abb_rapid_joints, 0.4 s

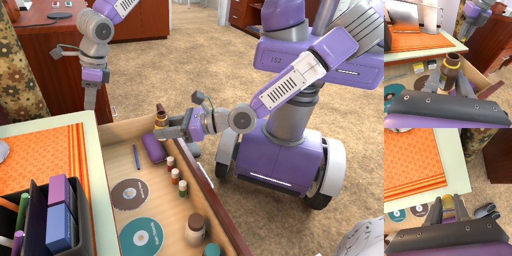R joints 53 59 19 58 -47 40 -150, 480 -615 220, 18 -21 -96, -76 -65 0, 29. L joints -22 104 14 50 98 31 23, 487 -369 204, 20 -93 -31, -98 -21 0, 37. Torso joints 76. Camera 918 -128 596, -74 -26 -62, -36 93 4
T_ROB_R: MoveAbsJ [53.3,59.3,18.6,58.0,-47.2,40.2,-149.6], vmax, fine, tool0;
T_ROB_R: g_MoveTo 29.0;
T_ROB_L: MoveAbsJ [-21.7,104.4,13.9,49.9,97.9,30.6,23.3], vmax, fine, tool0;
T_ROB_L: g_MoveTo 37.0;
Set_torso [76.1];

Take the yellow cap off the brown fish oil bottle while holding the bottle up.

T_ROB_R: MoveAbsJ [55.8,70.1,21.2,42.6,-46.9,39.1,-160.0], vmax, fine, tool0;
T_ROB_R: g_MoveTo 0.0;
T_ROB_L: MoveAbsJ [-21.6,104.4,13.9,49.9,97.9,30.7,23.3], vmax, fine, tool0;
T_ROB_L: g_MoveTo 0.0;
